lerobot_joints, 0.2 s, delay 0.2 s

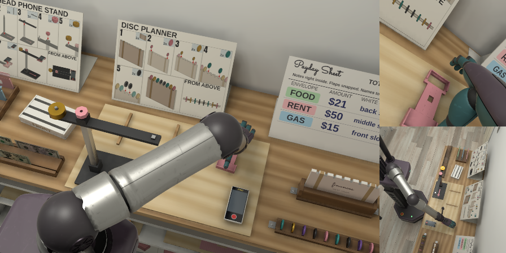R joints 40 88 20 64 -52 -3 12, 636 -243 52, 0 0 -100, 100 -8 0, 96, tips 15 -36 107, 21 130 107, 4 128 109, -13 127 107, -31 120 88. Torso joints 906. Base. Camera -233 -294 1359, 57 13 -81, 27 -96 3
{"j1.pos": 40.4, "j2.pos": 88.4, "j3.pos": 20.4, "j4.pos": 64.2, "j5.pos": -52.2, "j6.pos": -3.2, "j7.pos": 12.4, "grip.pos": 100, "thumb_x.pos": 14.5, "thumb_y.pos": -36.0, "thumb_z.pos": 106.7, "index_x.pos": 20.6, "index_y.pos": 129.5, "index_z.pos": 106.8, "middle_x.pos": 4.1, "middle_y.pos": 128.1, "middle_z.pos": 109.2, "ring_x.pos": -12.6, "ring_y.pos": 126.7, "ring_z.pos": 107.4, "little_x.pos": -31.0, "little_y.pos": 120.5, "little_z.pos": 88.3, "t1.pos": 906.2, "forward.pos": 0.0, "left.pos": 0.0, "turn_left.pos": 0.0}

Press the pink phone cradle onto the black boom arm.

{"j1.pos": 40.5, "j2.pos": 91.6, "j3.pos": 21.2, "j4.pos": 61.0, "j5.pos": -53.0, "j6.pos": -3.1, "j7.pos": 11.7, "grip.pos": 100, "thumb_x.pos": 14.9, "thumb_y.pos": -36.2, "thumb_z.pos": 106.6, "index_x.pos": 20.6, "index_y.pos": 128.5, "index_z.pos": 107.9, "middle_x.pos": 4.2, "middle_y.pos": 129.3, "middle_z.pos": 108.9, "ring_x.pos": -12.2, "ring_y.pos": 130.0, "ring_z.pos": 104.9, "little_x.pos": -30.3, "little_y.pos": 124.0, "little_z.pos": 84.7, "t1.pos": 906.2, "forward.pos": 0.0, "left.pos": 0.0, "turn_left.pos": 0.0}
